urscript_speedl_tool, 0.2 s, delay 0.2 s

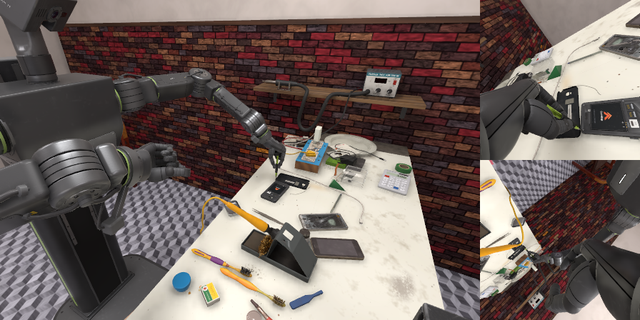R -102 241 406, 88 24 40, -46 29 84, 16, tips 14 20 91, 14 59 92, 5 37 62, -8 34 56, -18 33 50. L 148 477 828, 3 99 -12, -100 4 4, 0, tips 15 -29 104, 14 -46 106, 5 -38 53, -8 -34 48, -17 -32 45. Camera 558, 0 48 88, 100 0 0

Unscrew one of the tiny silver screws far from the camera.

speedl(in_tool([0.000, 0.000, 0.000, 0.00, 0.00, 0.00]), a=5) # right
rq_move(206) # right
set_thumb([0.000, 0.000, 0.000]) # right
set_index([0.000, 0.000, 0.000]) # right
set_middle([0.000, 0.000, 0.000]) # right
set_ring([0.000, 0.000, 0.000]) # right
set_little([0.000, 0.000, 0.000]) # right
speedl(in_tool([-0.003, -0.007, 0.000, -0.16, 0.03, 1.35]), a=5) # left
rq_move(255) # left
set_thumb([0.000, 0.000, 0.000]) # left
set_index([0.000, 0.000, 0.000]) # left
set_middle([0.000, 0.000, 0.000]) # left
set_ring([0.000, 0.000, 0.000]) # left
set_little([0.000, 0.000, 0.000]) # left
